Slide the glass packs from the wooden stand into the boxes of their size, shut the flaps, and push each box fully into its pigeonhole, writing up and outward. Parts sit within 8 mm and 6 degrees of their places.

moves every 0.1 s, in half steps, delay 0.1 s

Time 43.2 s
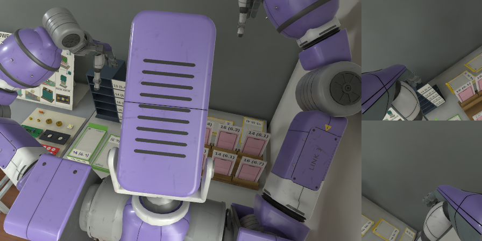C546 R542573413500600500525500597096t515488623i521606624m504606625r487607622e569569339 L444617409500600500475500403096t515512623i521394624m504394625r487393622e382609356

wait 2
Ri501500500r500489501
Ri502500500m501500500r500458494
Rm502500500r502437467
Rm502500500r503451448
Ri501500500r502480459
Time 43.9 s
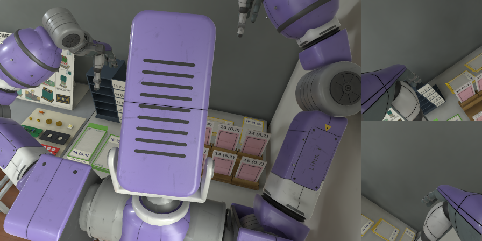C546 R542573413500600500525500597096t515488623i523605624m505606625r489548601e569569339 L444617409500600500475500403096t515512623i521394624m504394625r487393622e382609356

Rr501497481
Rr500499493
Rr500501495
Lt500501499i500498499
Lt500508497i500491496m500495498r500498499
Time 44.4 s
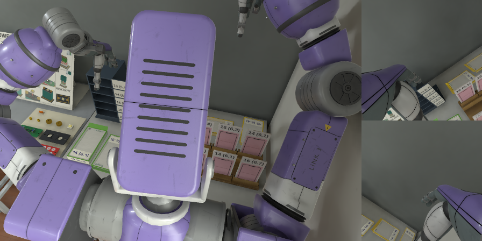C546 R542573413500600500525500597096t515488623i524605624m506606625r490540567e569569339 L444617409500600500475500403096t515512623i521394624m504394625r487393622e382609356

Lt499515492i500485492m500486492r500491495
Lt501520487i500480486m500484489r500485490
Lt501516487i500482486m500486489r500483488
Lt499509491m500491492r500489492
Lt499504495i500495495m500492494r500492494
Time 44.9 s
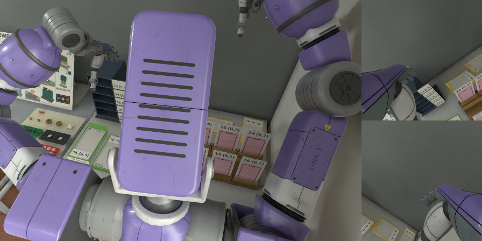C546 R542573413500600500525500597096t515488623i524605624m506606625r490541566e569569339 L444617409500600500475500403096t516534610i521373610m504376613r487376610e382609356

Lt500501498m500495496r500495495
hold
Re500506506 Li500500499
Re499516516
Re497524523
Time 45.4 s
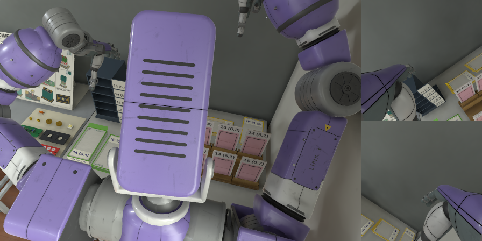C546 R542572413500600500525500597096t515488623i524605624m506606625r490541566e569570340 L444616409500600500475500403096t515536606i521371607m504369608r487370604e382609356

Re496524524
Re493526524
Re492522520
hold
hold
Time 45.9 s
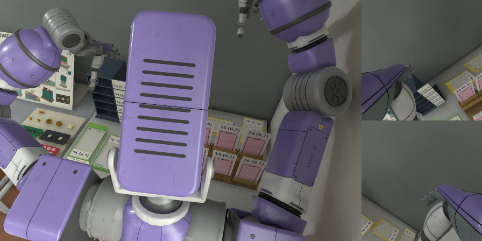C546 R542573413500600500525500597096t515488623i524605624m506606625r490541566e567576346 L444617409500600500476500403096t515536606i521371607m504369608r487369604e382610356

hold
hold
hold
R477510506497486500500t500505501i500492501m500495500
R449524512494472497500t500510501i500486501m500489500e485502510
R424536518490458496500t500511501i500487500m500488500e473498510
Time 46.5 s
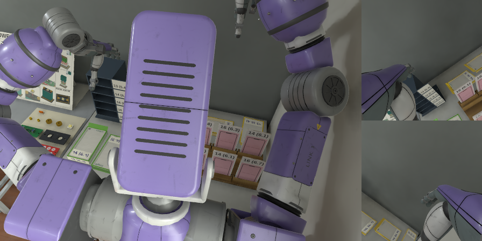C546 R540573413500600499520501598096t515489623i524603625m506605625r490541566e567577346 L445616409500600500475500403096t515536606i521371607m504369608r487369604e382609356

R407544521489446497500t500513500i500489500m500488500e463498515
R396552521489440497500t500512500i500488500m500488500e455512523
R394556517490438499500t500512500i500487500m500488500e451524530
R395564510490438504500t500513500i500488500m500488500
R401572501492440509500t500511500i500488500m500488500
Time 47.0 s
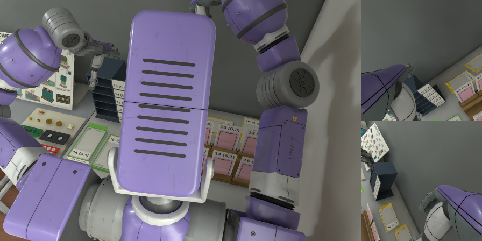C546 R511588418507599490465512593055t515511624i524578625m506583625r490541566e555579352 L444617409500600500476500403096t515536606i521371607m504369608r487369604e382609356

R407578490493442513500t500510500i500489500m500488500
R413582480493446516500t500509500i500495500m500489500
R419590468495448520500t500508500i500497500m500495500
R429592458497454525500t500503500m500497500e529590522
R440592450499458530500t500499500
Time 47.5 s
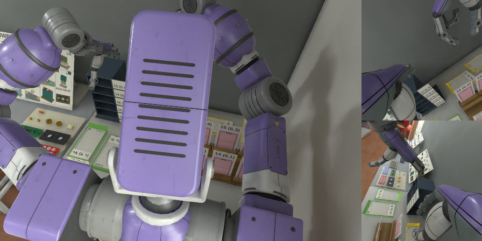C546 R486611413499599486421508561026t515526624i524567626m506567625r490541566e551596361 L444617409500600500475500403096t515536606i521371607m504369608r487369604e382609356

R447592443500460531500t500505499i500496499m500496499r500500499
R447590434503460534500t500502500i500499500m500499500r500499500
R443586427509460537500t500505499i500498499m500498499r500500499
R442574424516460538500t500499500i500502500m500501500r500500501
R444568420522458541500t500499500e508614474
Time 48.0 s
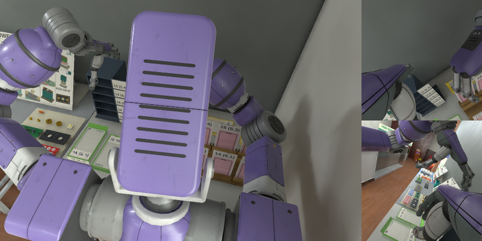C546 R471633397477596486406482530021t515528624i524564625m506565625r490540566e559626363 L445616409500600500475500403096t515536606i521371607m504369608r487369604e382610357

R447560420526460542500
R448550421527462541500
R451542424529466539500r500500499
R454534427529468536500
R465524444524476529500
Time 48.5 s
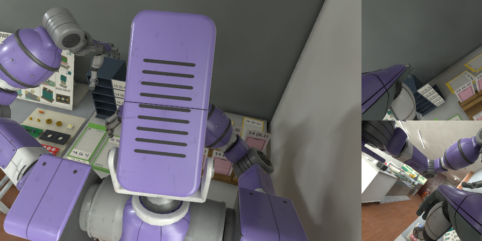C546 R454648374443582496420443482023t515528624i524566625m506566625r490540566e558656354 L444617409500600500475500403096t515536606i521371607m504369608r487369604e382609356

R475516462517484520500
R487508482509492511500
R497504494503496503500
hold
hold
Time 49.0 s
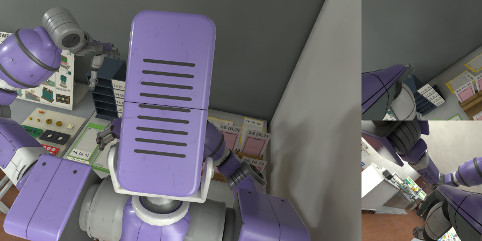C546 R449651367433574498430436467023t515528624i524566625m506566625r490540566e554666348 L444616409500600500475500403096t515536606i521371607m504369608r487369604e382609356

L500502500
R500502500e503494497 L500504500
Re503486489 Le496488490
Re501482482 Le494480486
R500500500e500480480 L500500500e493478485
Re500484486 L500500500e496482487
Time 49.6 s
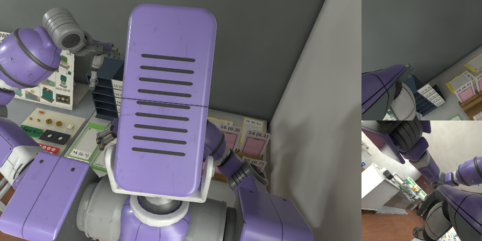C546 R449651367433574498430436467023t515528624i524566625m506566625r490540566e554663347 L445617409500600500475500403096t515536606i521370607m504369608r487369604e381607355

hold
hold
hold
hold
R500498500
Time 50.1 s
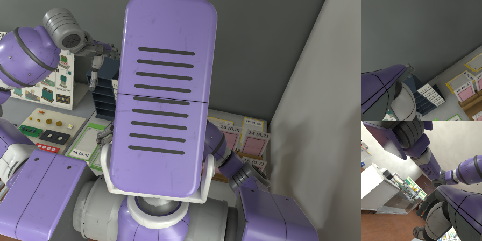C546 R449651367433574498430436468023t515528624i524566625m506566625r490540566e554661345 L445617409500600500475500403096t515536606i521370607m504369608r487369604e381605353

hold
Re481518488
Re460538475
Re447544471
Re443540470
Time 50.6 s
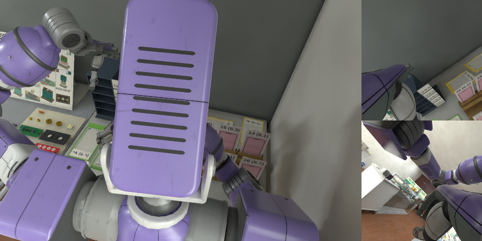C546 R449651367433574498430436467023t515528624i524566625m506566625r490540566e550665342 L445617409500600500475500403096t515536606i521370607m504369608r487369604e381605353

Re446532472
hold
hold
hold
hold
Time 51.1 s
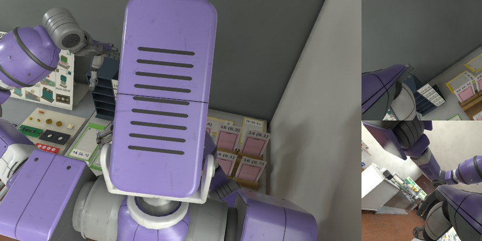C546 R449651367433574498430436467023t515528624i524566625m506566625r490540566e540672337 L445617409500600500475500403096t515536606i521370607m504369608r487369604e381605353

hold
B500501497
B500502491
B500503483
B500505474
B500507466
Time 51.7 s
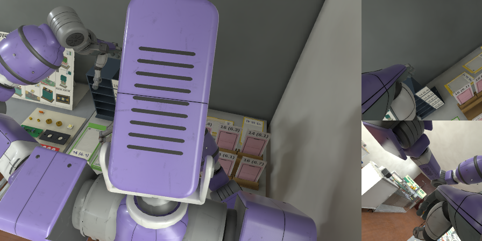C546 R451651369433574500429436470023t515528624i524566625m506566625r490540566e541672336 L448617411500600500472500404096t515536606i521370607m504369608r487369604e382605356

B500509459
B499510452
B499511445
B500512440
B501513436
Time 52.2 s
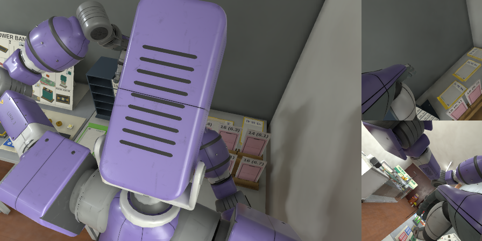C546 R461651375434574513425436483023t515528624i524566625m506566625r490540566e544672327 L466617417500600500455500411096t515536606i521370607m504369608r487369604e390605374

B500514429
B500515426
B500516423
B500516420
B500516420
